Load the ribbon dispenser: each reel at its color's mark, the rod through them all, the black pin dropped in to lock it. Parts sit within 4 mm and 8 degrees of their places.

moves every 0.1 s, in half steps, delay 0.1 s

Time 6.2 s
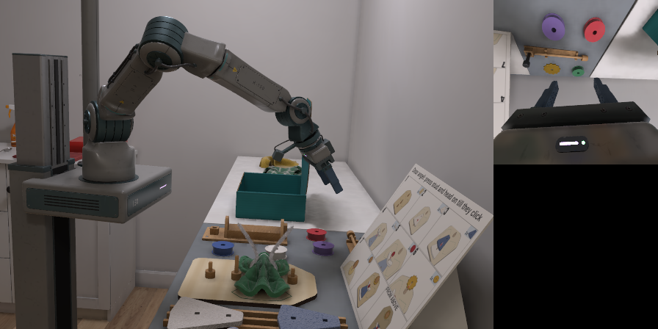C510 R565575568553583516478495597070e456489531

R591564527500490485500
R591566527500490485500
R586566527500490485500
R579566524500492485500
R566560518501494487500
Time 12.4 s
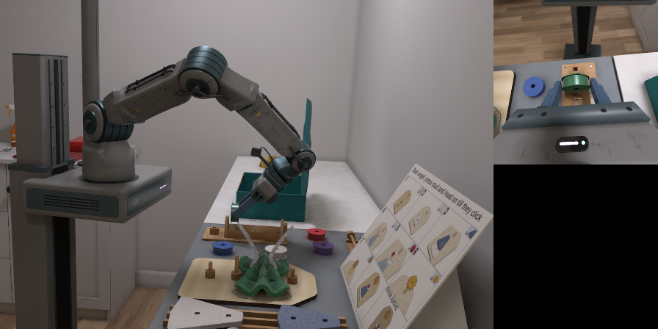C510 R498596578429570505507500600055e477503541

hold
hold
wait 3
R501506498500502500500
R501512498
R503518499
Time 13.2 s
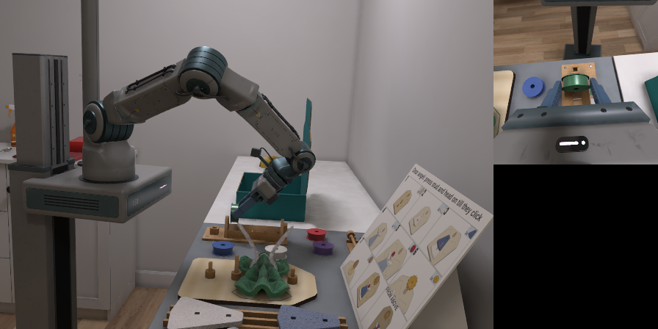C510 R498597578429571505507500600055e478504541

R502524501499500497500
R500526500e504518495
R500522500
R501516498
R500510500
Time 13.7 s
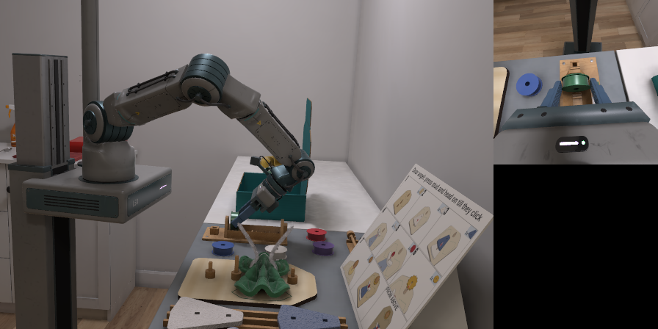C510 R498603577430571505508500600055e479508541

hold
R500502500500500500515
hold
hold
hold
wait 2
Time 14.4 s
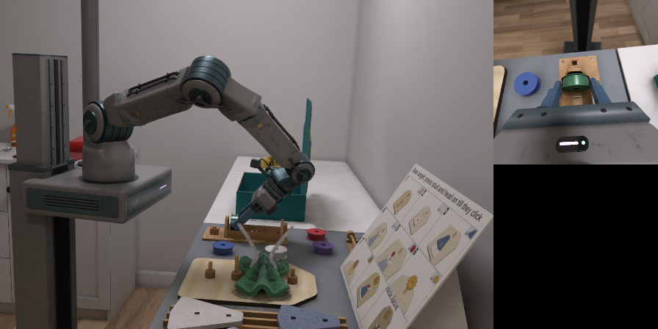C510 R499604578430571505508500600055e479509541

hold
hold
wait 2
R500490500
R500480500500502500500
R504470502496506498500
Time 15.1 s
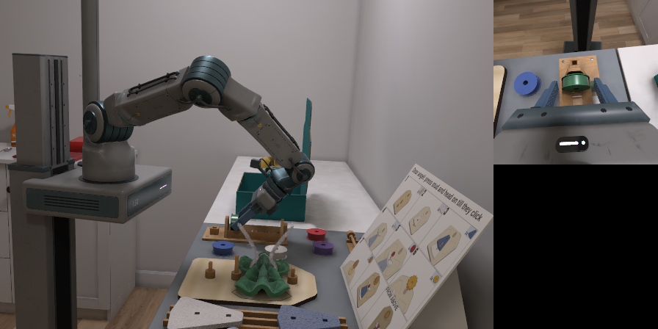C510 R499603577430571505508500600070e479508541

R507464503492508494500
R513466506484514491500
R518470508480520487500
R524474506476522485500e488460517
R525478502474524484500
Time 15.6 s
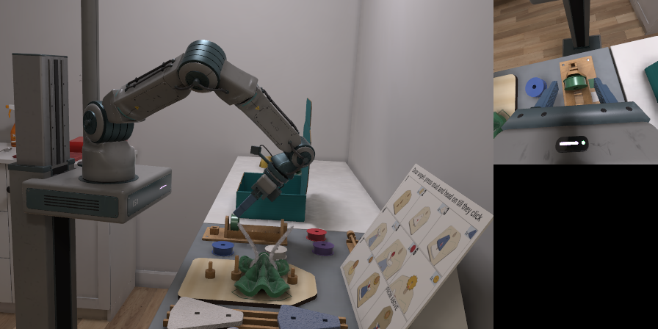C510 R501595579436576505519510598070e476498544

R529482500474524484500
R529482498474524484500
R530484496475524482500
R532488492475524482500
R533490489474524484500
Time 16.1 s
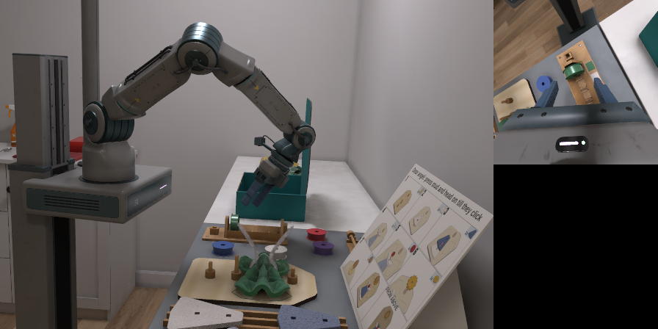C510 R509590579449586498543527586070e474488550

R534492487474524484500
R533494484475522482500
R530496481475522482500e502486521
R531498479474524484500
R529500478476524485500
